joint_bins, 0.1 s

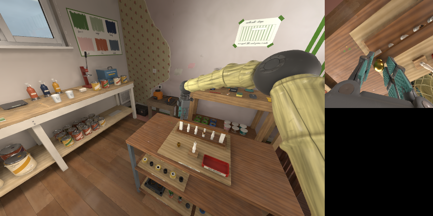R joints 125 -3 39 69 -32 -66 101, 865 108 953, 0 1 -100, -87 -50 0, 35. Torso joints 530. Camera 137 29 1407, 83 28 -47, 32 -95 0

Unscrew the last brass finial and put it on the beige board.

128 127 126 127 130 128 135 40 128
